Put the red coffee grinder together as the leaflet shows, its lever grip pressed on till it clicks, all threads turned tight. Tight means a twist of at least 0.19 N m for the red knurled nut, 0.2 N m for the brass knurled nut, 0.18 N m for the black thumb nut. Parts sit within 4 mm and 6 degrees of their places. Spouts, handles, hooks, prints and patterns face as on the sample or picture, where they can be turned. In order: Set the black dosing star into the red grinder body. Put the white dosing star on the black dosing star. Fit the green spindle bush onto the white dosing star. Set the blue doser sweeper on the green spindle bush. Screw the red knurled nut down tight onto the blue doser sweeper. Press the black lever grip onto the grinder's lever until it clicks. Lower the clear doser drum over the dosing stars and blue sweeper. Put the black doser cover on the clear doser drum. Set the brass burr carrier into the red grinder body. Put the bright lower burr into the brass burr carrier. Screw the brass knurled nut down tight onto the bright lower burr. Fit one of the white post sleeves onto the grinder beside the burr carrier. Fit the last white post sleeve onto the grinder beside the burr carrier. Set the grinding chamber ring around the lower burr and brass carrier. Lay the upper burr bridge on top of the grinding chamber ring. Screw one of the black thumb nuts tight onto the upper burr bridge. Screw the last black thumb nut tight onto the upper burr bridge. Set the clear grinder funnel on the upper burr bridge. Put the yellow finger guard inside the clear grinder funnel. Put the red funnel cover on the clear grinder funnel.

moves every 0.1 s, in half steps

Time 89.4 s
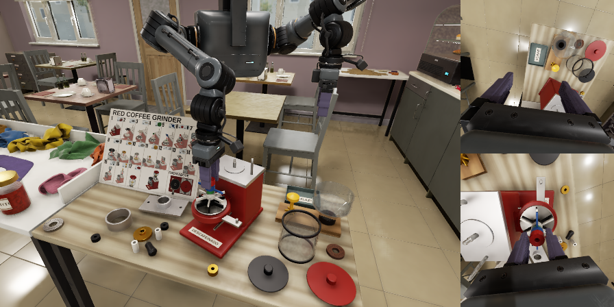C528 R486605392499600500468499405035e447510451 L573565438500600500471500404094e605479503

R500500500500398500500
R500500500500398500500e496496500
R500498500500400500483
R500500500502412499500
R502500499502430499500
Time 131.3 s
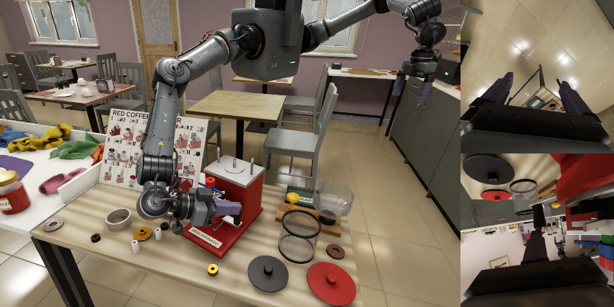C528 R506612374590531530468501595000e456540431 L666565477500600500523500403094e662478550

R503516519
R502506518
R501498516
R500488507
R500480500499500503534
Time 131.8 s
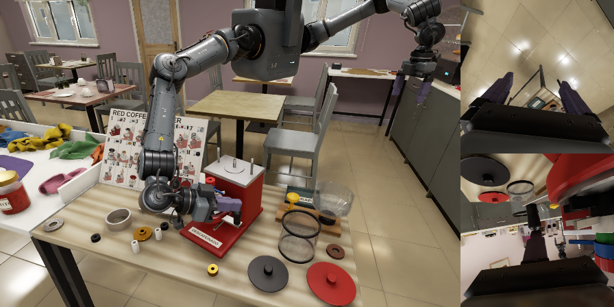C528 R507611377589533530469500595000e454536431 L666565478500600500523500403094e662478550

hold
hold
hold
hold
hold
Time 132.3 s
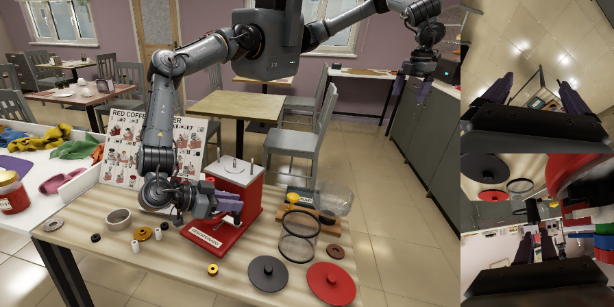C528 R507609377589534530469499595026e453535432 L666565477500600500523500403094e662478550

R500500500
hold
hold
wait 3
Re498510504
hold
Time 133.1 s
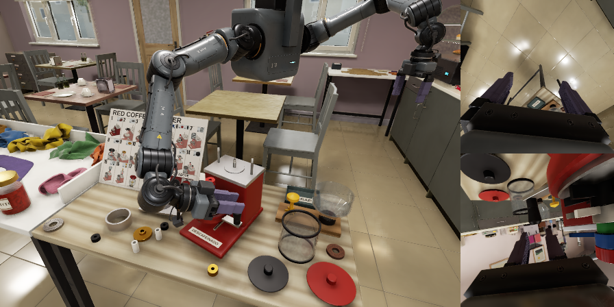C528 R506609377589534530468499595034e453535432 L666565477500600500523500403094e662478550

hold
Re503514501
R501500497
Re508520497
R500496500
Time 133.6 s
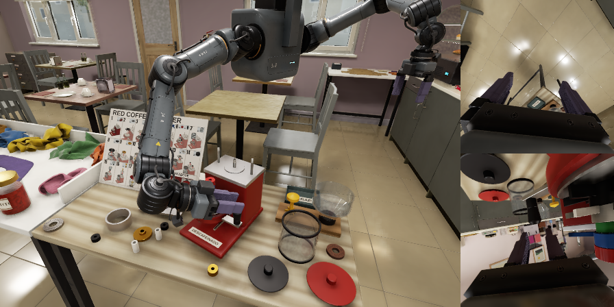C528 R506609376589534530468499595034e454538432 L666565477500600500523500403094e662478550

R501488502
R500472500
R499450498
R502434499e485460502
R502430499e489466502
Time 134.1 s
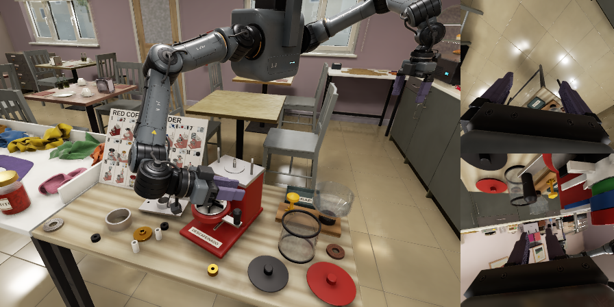C528 R506597376589535530469499595034e451531433 L666565477500600500523500403094e662478550

R501432502e496478500
R501424502
R504414502
R504406502
R502404503
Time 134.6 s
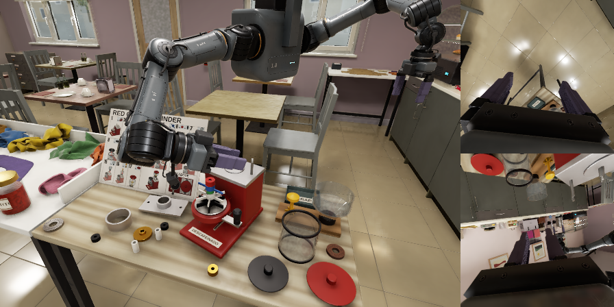C528 R506576376589535529469500595034e451528432 L666565477500600500523500403094e662478550

R501422502
R503454501
R504474502
R503482501
R500482500
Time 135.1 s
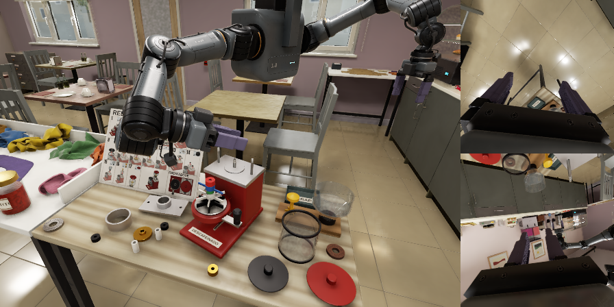C528 R507563376589534530469499595034e450525432 L666565477500600500523500403094e662478550

R500482500e493490504
R501482502e493490504
R502480499e493492504
R500484500500500500500e495494503
R500480500
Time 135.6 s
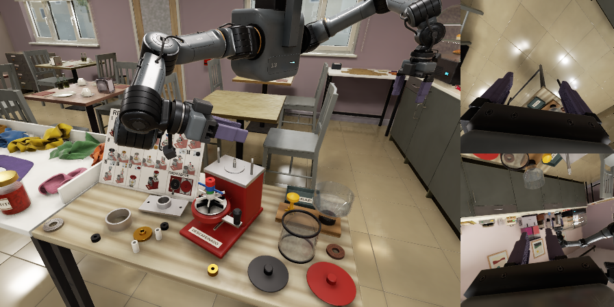C528 R507558376589534530468499595034e449524433 L666565477500600500523500403094e662478550

R500472500500498500500
R500458500
R499456498
R499472498
R500486500
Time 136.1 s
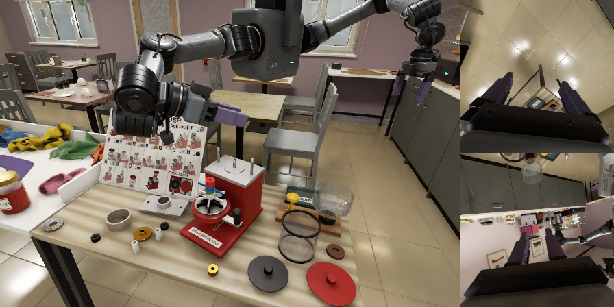C528 R506549376589534531468499595034e448523434 L666565477500600500523500403094e662478550

R501490502
hold
R500498500
hold
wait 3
B500500498
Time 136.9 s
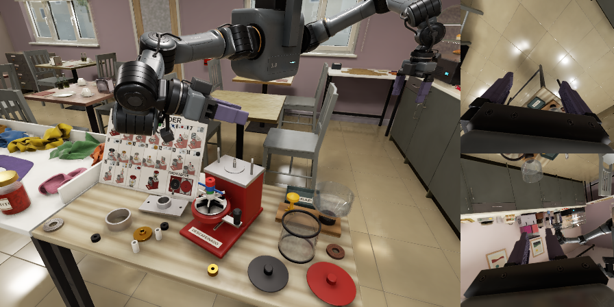C528 R506548376589534531468499595034e448523434 L666565477500600500523500403094e662478550

B500501493
B500501486
R500500500 B500501479
B501502472
B501503466
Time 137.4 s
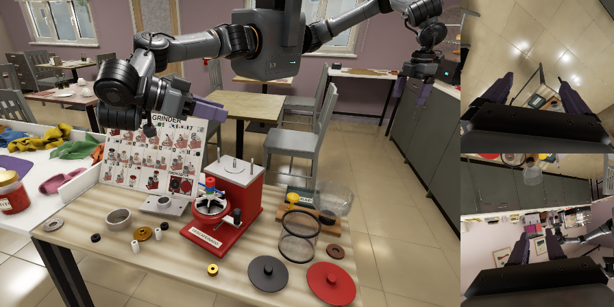C528 R494548380591534524475499597034e441523441 L661565468500600500516500401094e662478543

B501503460
B501503454
B501503448
B501504444
B501504439
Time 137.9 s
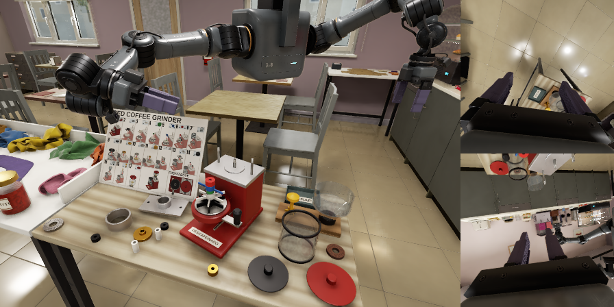C528 R464548393594534505494499600034e425523462 L646565448500600500496500400094e661478521

B502504435
B502505431
B502505427
B502505424
B502505422
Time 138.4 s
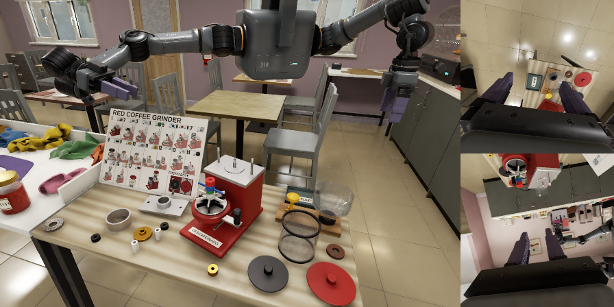C528 R427548422592534479522499597034e409523498 L617565424500600500468501405094e652478491

B501506420
B501506419
B502506418
B503505418
B502505418
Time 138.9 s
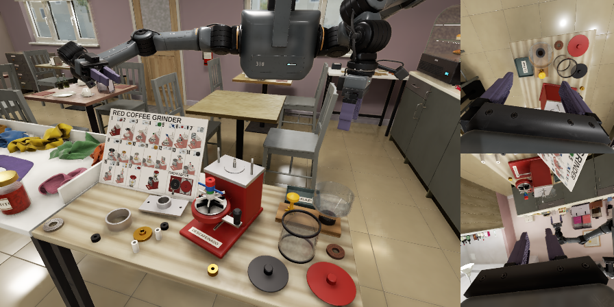C528 R397548466580534451552499585034e404523544 L578565408500600500440501420094e633478461

B502505419
B502506420
B502506422
B502505425
B501505428
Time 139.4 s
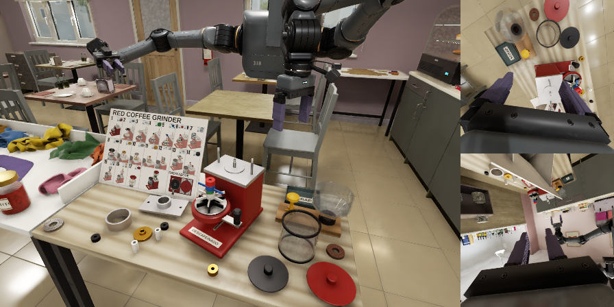C528 R383548514562534429575499566034e413523587 L537565405500600500419501442094e605478438

B501504432
B502504436
B502504440
B501504444
B501504449
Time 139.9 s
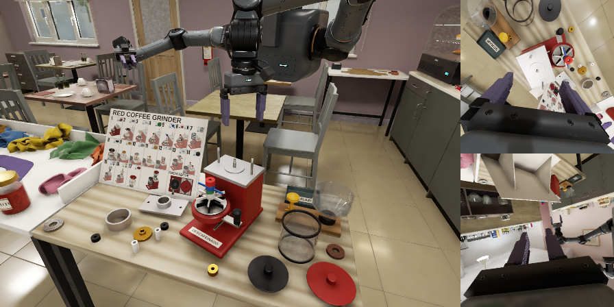C528 R382548554544534417589499546034e429523618 L506565411501600500407501462094e579478427

B501503455
B501502462
B500502468
B500502474
B500502480
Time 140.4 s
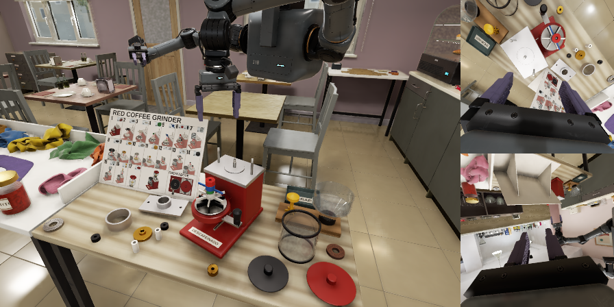C528 R386548576533534412594499534034e442523635 L490565418501600500403501475094e563478424

B501501486
B501500493
hold
hold
hold
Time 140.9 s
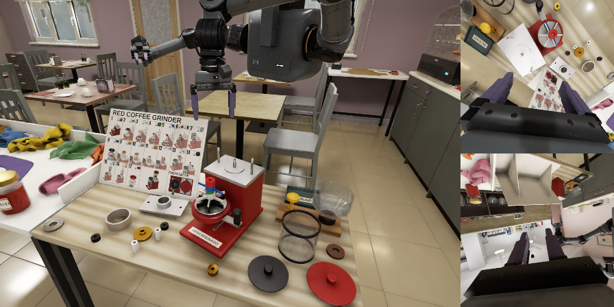C528 R386548578531534411594499533034e444523637 L488565419500600500403500476094e560478424

hold
L500502500500500500460
L507506496500502500460
L517514489500504500460
L531528478500508500500
L545542470500514500460
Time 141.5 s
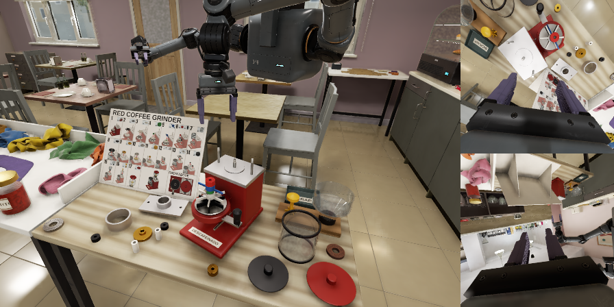C528 R386548578531534411594499533034e444523637 L492568416500600500402500480073e563480421

L556552462500516500460
L563558458500518500470
L567560456500518500500
L567560456500518500500e556538472
L564560455500518500500e554544473
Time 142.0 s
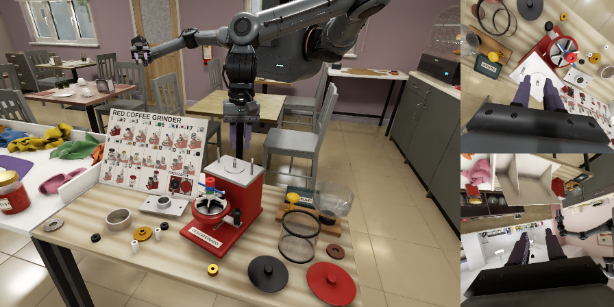C528 R386548578531534411594499533034e444523637 L509584404500600500400500497028e577488413

L564560455500518500500e555552475
L565560457500518500500e555550479
L565560457500518500500e553550483
L564558455498518501500e549544488
L564560455498518501500e547542492
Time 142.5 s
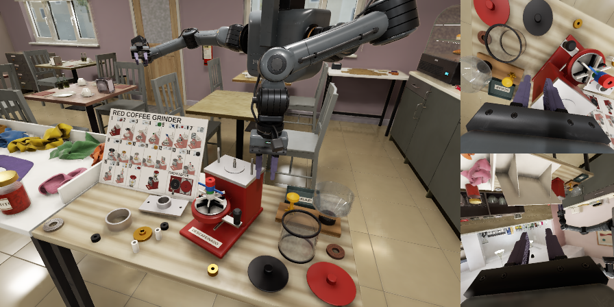C528 R386548578531534411594499533034e444523637 L525599393500600500401500513028e592502408

L562562459500518500500e543546494
L555562463500516500500e537548495
L538560474500514500500e521544496
L519556486500510500500
L507542496
